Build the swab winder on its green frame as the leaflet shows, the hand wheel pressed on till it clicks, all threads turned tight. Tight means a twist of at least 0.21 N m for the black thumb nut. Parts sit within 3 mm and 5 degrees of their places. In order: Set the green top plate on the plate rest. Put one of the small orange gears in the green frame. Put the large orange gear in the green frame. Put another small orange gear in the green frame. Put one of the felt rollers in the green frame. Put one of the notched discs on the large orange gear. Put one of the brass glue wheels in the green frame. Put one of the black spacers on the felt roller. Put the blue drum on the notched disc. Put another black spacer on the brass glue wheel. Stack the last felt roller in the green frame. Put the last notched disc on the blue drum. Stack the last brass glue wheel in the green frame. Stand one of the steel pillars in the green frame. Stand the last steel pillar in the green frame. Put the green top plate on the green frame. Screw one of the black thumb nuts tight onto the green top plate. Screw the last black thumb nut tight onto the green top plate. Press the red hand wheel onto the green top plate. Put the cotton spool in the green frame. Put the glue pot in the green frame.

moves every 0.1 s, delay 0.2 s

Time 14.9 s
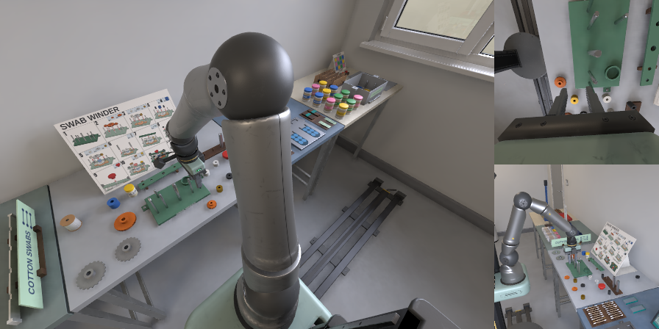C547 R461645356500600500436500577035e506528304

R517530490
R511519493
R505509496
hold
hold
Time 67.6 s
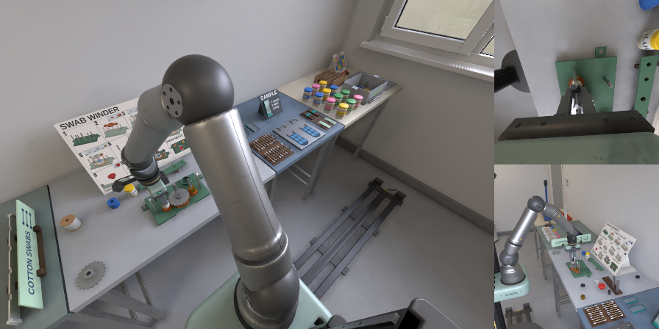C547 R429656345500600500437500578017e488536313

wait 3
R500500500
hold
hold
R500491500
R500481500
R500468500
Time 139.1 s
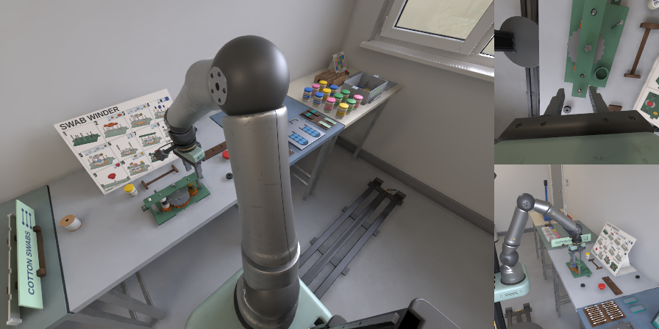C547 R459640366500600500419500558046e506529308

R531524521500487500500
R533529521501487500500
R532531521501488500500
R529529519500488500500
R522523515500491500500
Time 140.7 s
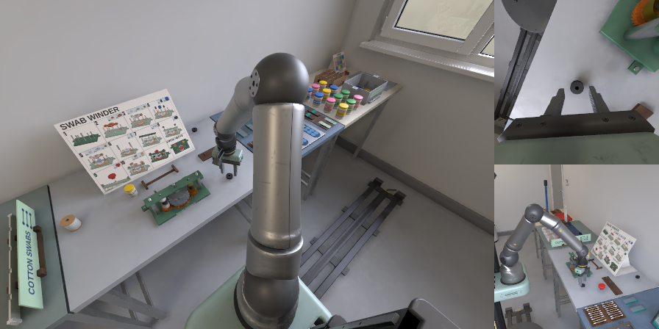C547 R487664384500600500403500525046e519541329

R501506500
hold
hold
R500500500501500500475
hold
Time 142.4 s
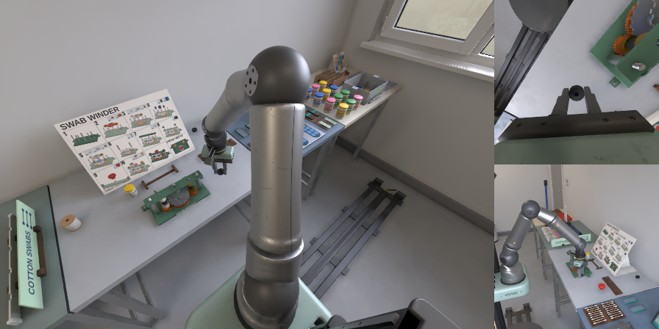C547 R477653377500600500400500508029e517535321

R470479479499484500500
R468488477499484500500
R466494477500483500500
R466497476500482500500
R466499476500482500500
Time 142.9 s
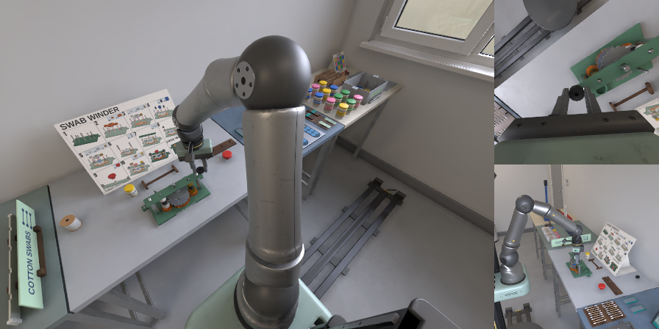C547 R460639365500600500402500479029e513530311

R465499476500483500500
R465499476500482500500
R466499476500482500500
R466500476499482500500
R467501476499483501500
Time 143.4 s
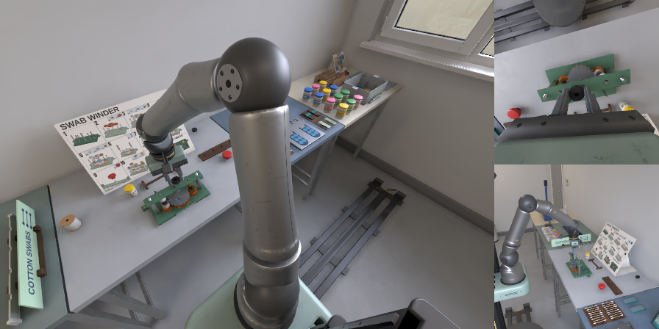C547 R441638352500600500415501447029e506531312

R469502479500485501500
R475503482500487500500
R483503489500491500500
R492504495500496500500
hold
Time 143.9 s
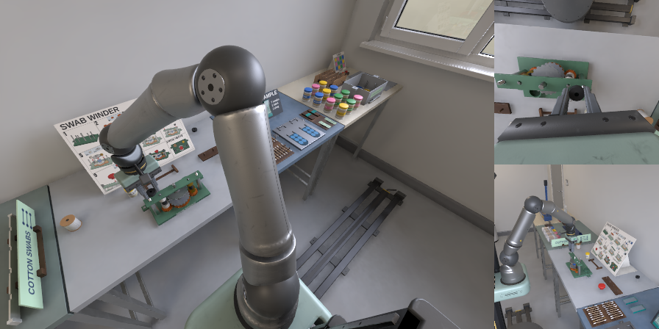C547 R425639340500600500435500424029e499534316

hold
hold
R500500500
hold
R500503500
R500507500
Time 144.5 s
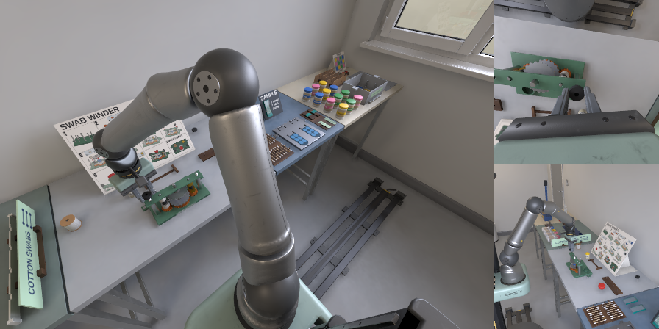C547 R422640339500600500438500422029e497535317

R500509500
R500508499
hold
R500501500
hold
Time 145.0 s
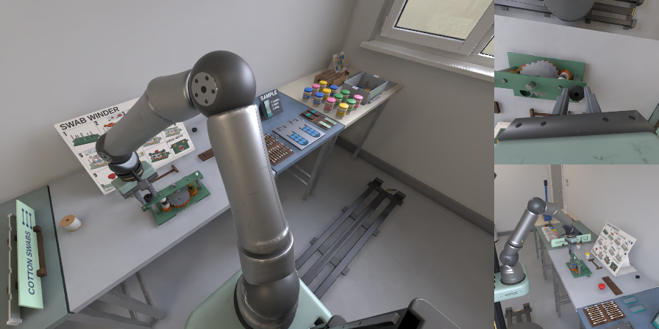C547 R422644339500600500438500422029e496536319

hold
R500501500500522500504
R500501500500544500500
R500501500500552500500
R500501500500552500500
R500501500500553500500
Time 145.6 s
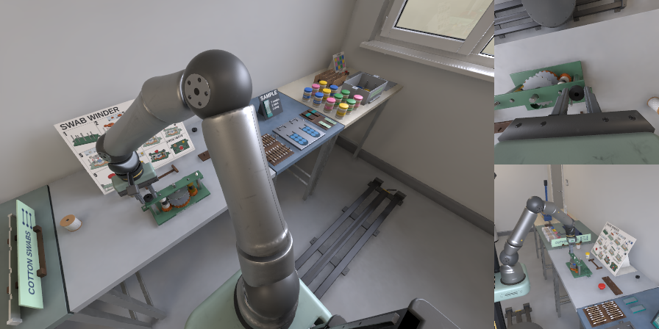C547 R422644339500600500411500454029e494535316

R500501500500553500500
R500501500500553500500
R500501500500552500500
R500501500500552500500
R500501500500553500500
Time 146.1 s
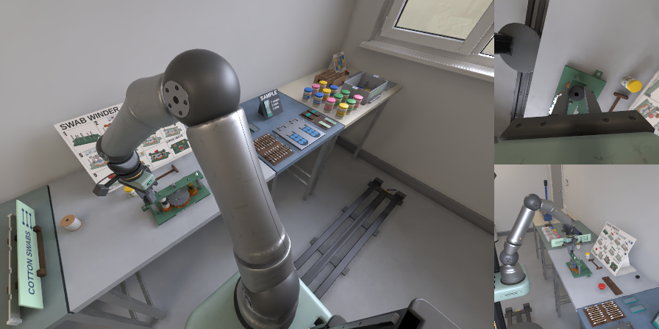C547 R422644339500600500413500549029e490533309

R500501500500553500500
R500501500500552500500
R500501500500552500500
R500501500500552500500
R500501500500553500500
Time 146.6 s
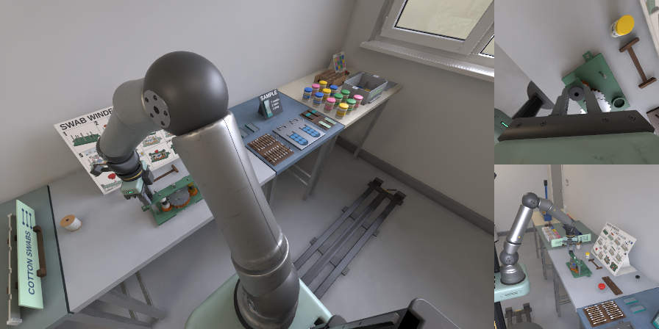C547 R422644339500600500493500600029e487532304

R500501500500553500500
R500501499500552500500
R500501499500552500500
R500501499500552500500
R500501499500553500500
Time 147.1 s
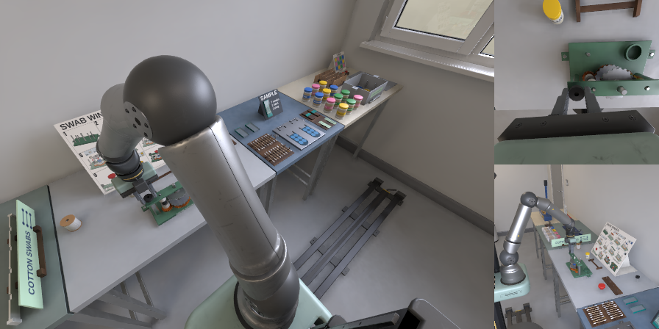C547 R422644339500600500580500560029e483531299

R500501499500553500500
R500501499500552500500
R500501499500552500500
R500501499500552500500
R500501499500553500500
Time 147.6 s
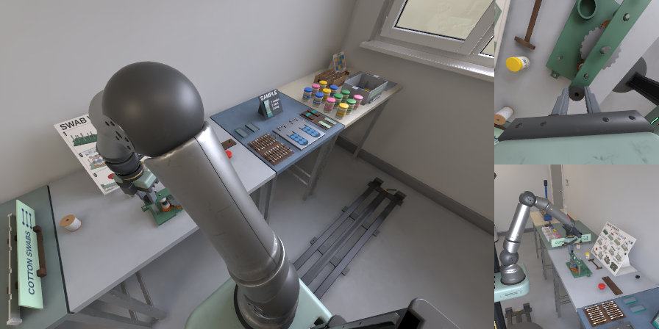C547 R422644339500600500594500466029e480531294

R500501499500552500500
R500501499500552500500
R500501499500549500500
R500501499500531500500
hold
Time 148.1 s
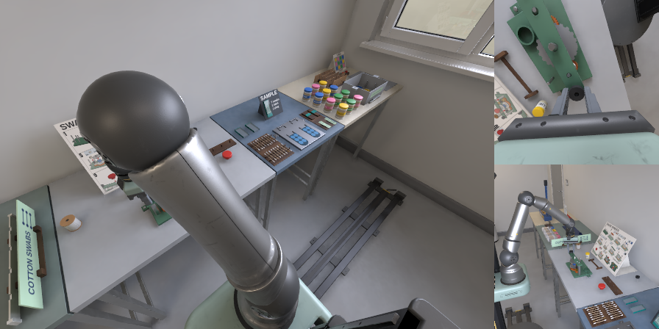C547 R422644339500600500523500403029e477532290

hold
hold
R500501499500500500510
R500501499500500500506
hold
hold
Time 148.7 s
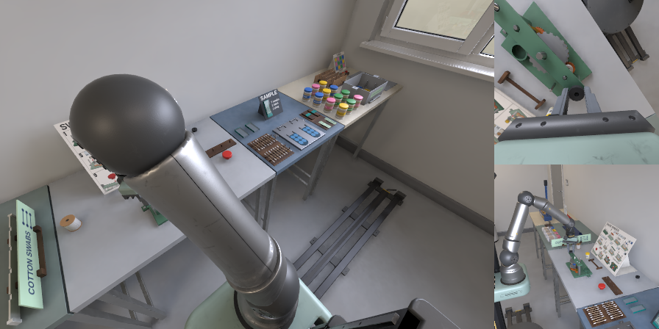C547 R422644339500600500505500400039e476532288

R500500501500487500500
R500500501500466500500
R500500501500452500500
R500500500500448500500
R499499500500447500500
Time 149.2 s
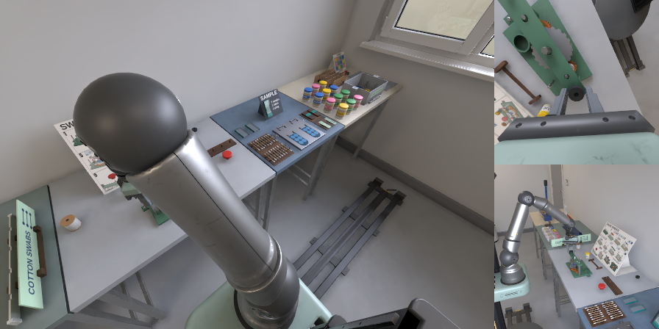C547 R423644339500600500528500404035e476532290

R500499500500447500500
R500500500500447500500
R500500500500447500500
R500500500500447500500
R500500500500447500500
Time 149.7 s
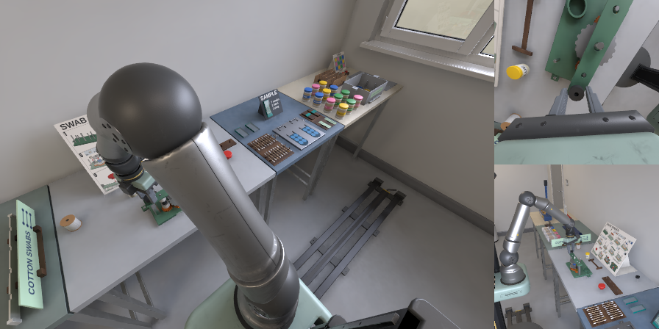C547 R422644339500600500596500472035e480531294

R500500500500447500500
R500500500500447499500
R500500500500447499500
R500500500500447500500
R500500500500447500500
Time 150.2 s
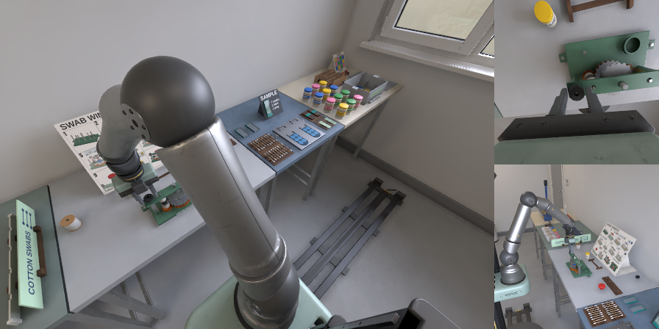C547 R422644339500600500575500566035e483531299

R500500500500447500500
R500500500500447500500
R500500500500447500500
R500501500500447500500
R500501500500447500500
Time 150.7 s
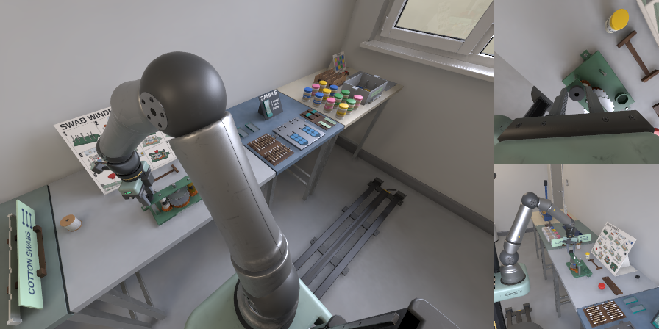C547 R422644339500600500484500599035e486532303

R500500500500447500500
R500500500500447500500
R500500500500447500500
R500500500501447500500
R500500500501447500500e509505514
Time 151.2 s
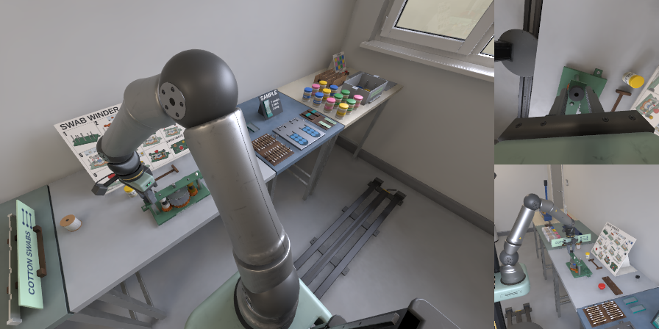C547 R422644339500600500408500539035e490533309

R500500500500447500500
R500500501500459500500
R500500500500480500500
hold
hold
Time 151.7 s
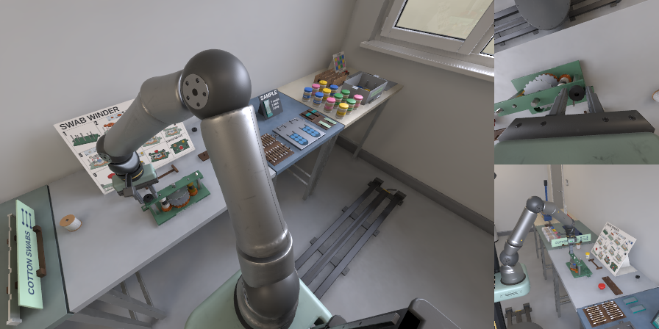C547 R422644339500600500414500449035e494535316

R500500500500501500488
hold
hold
hold
R500500500500512500493
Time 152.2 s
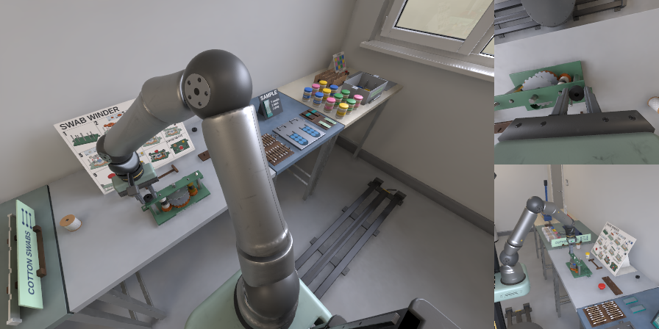C547 R422644339500600500416500446028e495535316

R500500500500534500504
R500500500500550500500
R500500500500555500500
R500500500500555500500
R500500500500554500500
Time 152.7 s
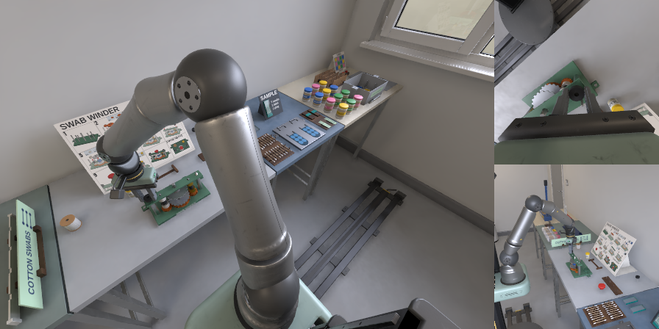C547 R422644339500600500400500497028e493534313

R500500500500554500500
R500500500500555500500
R500500500500555500500
R500500500500555501500
R500500500500555501500
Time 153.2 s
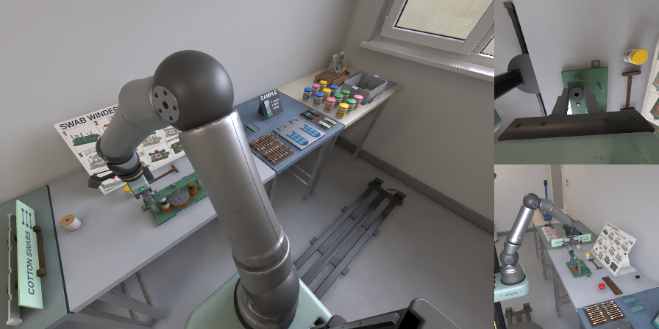C547 R422644339500600500447500585028e488532306

R500500500500555500500
R500500500500555500500
R500500500500555500500
R500500499500554500500
R500500499500554500500
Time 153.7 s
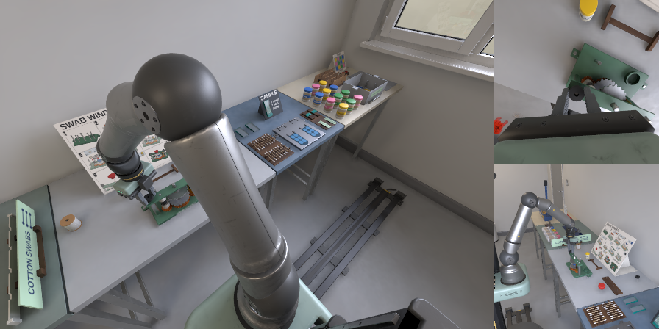C547 R422644339500600500546500589028e485532301

R500500499500555500500
R500500499500555500500
R500500499500555500500
R500500499500555500500
R500500499500555500500
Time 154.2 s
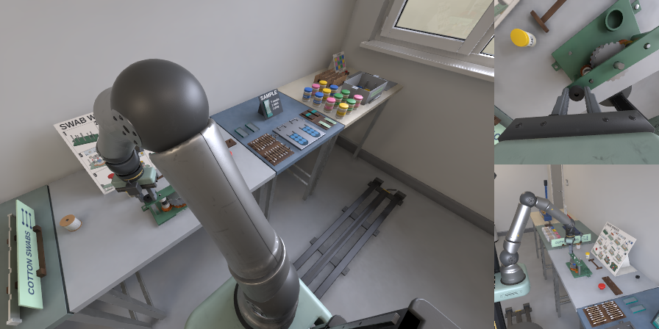C547 R422644339500600500600500505028e481531296

R500500499500554501500
R500500499500554501500
R500500499499555500500
R500500499499555500500
R500500499500555500500
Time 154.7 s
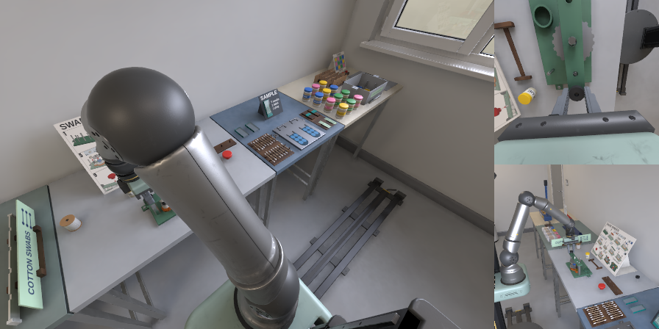C547 R422644339500600500555500417028e478532291

R500500499500555500500
R500500499500555500500
R500500499500542500500
R500500499500520500500
hold
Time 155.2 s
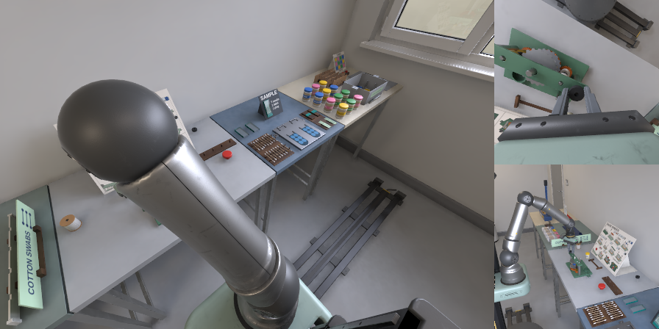C547 R422644339500600500458500409028e474532287

hold
R500500499500500500510
R500500499500500500507
R500500500500499500500
hold
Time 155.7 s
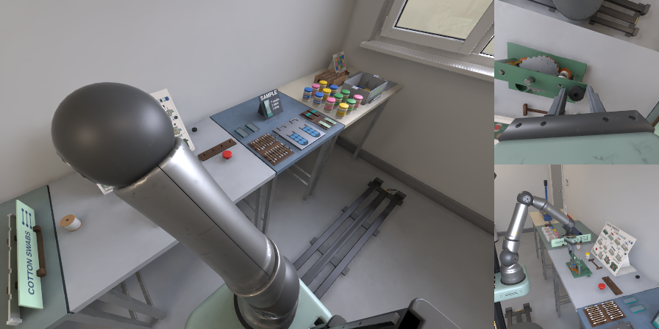C547 R422644339500600500449500414038e473533286

R500500500500496500500
R500500500500477500500
R500500500500457500500
R500500501500447500500
R500500500500446500500
